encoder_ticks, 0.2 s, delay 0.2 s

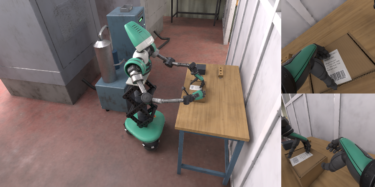R joints 44 42 -30 72 117 -52 -28, 607 -185 168, 2 78 -63, 85 32 42, 50, tips 15 15 125, 21 79 126, 4 79 125, -12 80 122, -28 82 109. L joints 55 8 -42 77 24 -85 43, 594 12 103, -14 -12 -98, -99 -1 14, 84, tips 9 24 117, 21 -74 124, 4 -76 124, -12 -80 121, -28 -82 109. Torso joints 300. Base. Camera 610 -1593 1302, -29 72 -63, 95 30 -9
2544,2526,1703,2870,3378,1458,1729,50,15,15,125,21,79,126,4,79,125,-12,80,122,-28,82,109,2669,2143,1565,2925,2326,1080,2536,84,9,24,117,21,-74,124,4,-76,124,-12,-80,121,-28,-82,109,300,0,0,2048

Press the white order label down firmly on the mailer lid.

2544,2526,1703,2870,3378,1458,1729,50,16,15,125,21,79,126,4,79,125,-12,80,122,-28,81,109,2696,2108,1561,2902,2322,1060,2546,86,9,26,116,21,-74,125,4,-77,125,-12,-80,121,-28,-82,109,300,0,0,2048
